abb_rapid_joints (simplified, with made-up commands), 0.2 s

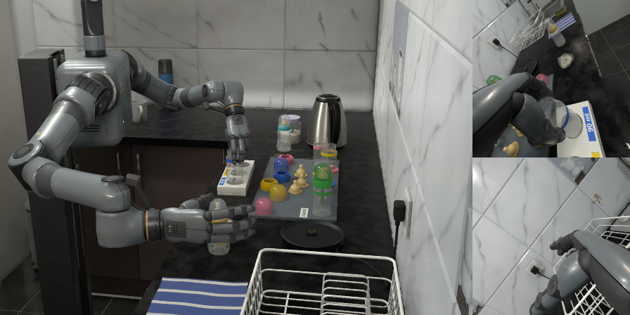R joints -28 63 44 72 149 -48 9, 434 -700 265, 75 66 1, 66 -75 0, 96, tips 17 -13 122, 29 106 123, 6 107 125, -18 107 121. L joints 32 50 -38 127 71 -71 -13, 463 50 117, 0 0 -100, -22 97 0, 48, tips 16 -12 123, 26 -77 125, 6 -76 124, -13 -42 57. Torso joints 719. Base. Camera 427 -1777 727, 2 95 -32, 100 -3 -1
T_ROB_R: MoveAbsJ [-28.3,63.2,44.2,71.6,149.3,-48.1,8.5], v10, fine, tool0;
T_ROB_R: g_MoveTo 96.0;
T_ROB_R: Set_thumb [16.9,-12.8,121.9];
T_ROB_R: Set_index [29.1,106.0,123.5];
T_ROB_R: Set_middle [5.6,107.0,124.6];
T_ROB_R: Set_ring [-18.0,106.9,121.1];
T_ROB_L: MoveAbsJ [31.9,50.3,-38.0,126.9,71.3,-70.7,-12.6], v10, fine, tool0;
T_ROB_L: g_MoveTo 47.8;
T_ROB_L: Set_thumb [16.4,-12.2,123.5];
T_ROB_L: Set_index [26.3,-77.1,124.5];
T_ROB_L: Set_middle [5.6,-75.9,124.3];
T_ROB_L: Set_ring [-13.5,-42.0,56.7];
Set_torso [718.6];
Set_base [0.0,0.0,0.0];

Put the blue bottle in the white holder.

T_ROB_R: Set_thumb [16.8,-12.7,121.9];
T_ROB_R: Set_index [29.1,105.9,123.5];
T_ROB_R: Set_ring [-18.0,106.8,121.1];
T_ROB_L: MoveAbsJ [32.0,50.2,-38.1,126.7,71.3,-70.7,-12.7], v10, fine, tool0;
T_ROB_L: g_MoveTo 33.3;
T_ROB_L: Set_thumb [18.1,-31.4,121.1];
T_ROB_L: Set_index [25.4,-66.7,122.8];
T_ROB_L: Set_middle [5.6,-66.6,121.7];
T_ROB_L: Set_ring [-13.2,-41.2,57.1];
